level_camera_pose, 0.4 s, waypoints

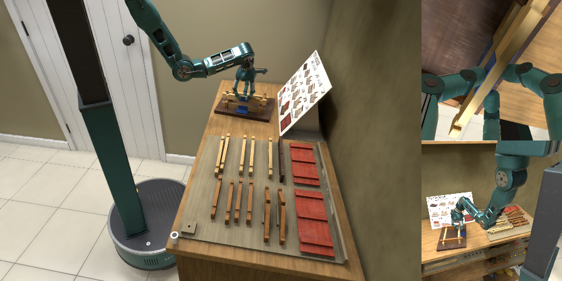R 161 601 1106, -1 100 -2, -33 -3 -94, 22, tips 0 -16 152, 18 10 153, -18 10 154. Base. Camera 704, 0 62 78, 100 0 0
R540650527499600498467497406022t500500500i500500500m500500500 B500500500

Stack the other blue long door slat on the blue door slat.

R541654527500600498468498405007t500509495i494496498m505497498
